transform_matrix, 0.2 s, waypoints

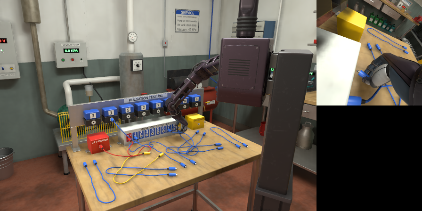R 441 -346 861, 25 -3 -97, -77 -61 -19, 8, tips 13 27 104, 18 48 106, 3 48 105, -11 43 103, -24 43 92. Base. Camera -100 861 1414, 48 -83 -28, -87 -50 0
matrix: 0.584 -0.771 0.254 0.441 -0.793 -0.609 -0.026 -0.346 0.175 -0.186 -0.967 0.861; gripper: 0.008; thumb: 0.013 0.027 0.104; index: 0.018 0.048 0.106; middle: 0.003 0.048 0.105; ring: -0.011 0.043 0.103; little: -0.024 0.043 0.092
base: 0.000 0.000 0.000

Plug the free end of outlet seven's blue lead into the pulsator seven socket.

matrix: 0.583 -0.772 0.253 0.441 -0.793 -0.608 -0.026 -0.346 0.174 -0.186 -0.967 0.861; gripper: 0.000; thumb: 0.013 0.035 0.102; index: 0.017 0.042 0.104; middle: 0.004 0.046 0.104; ring: -0.011 0.042 0.103
